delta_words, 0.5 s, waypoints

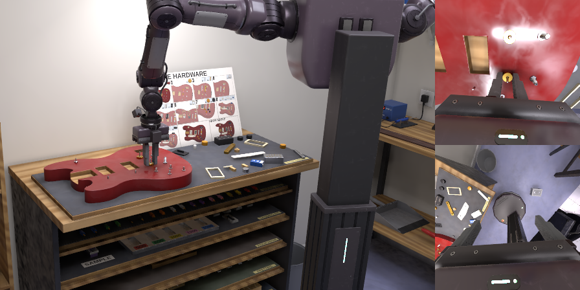R 508 275 1914, -1 100 0, 94 0 -33, 110. L -189 640 1671, 0 100 -1, 83 0 56, 19. Base. Camera 714, 2 32 95, 100 -5 0

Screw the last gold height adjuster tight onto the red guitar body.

R right 0 L away 1 cw 59 close 19
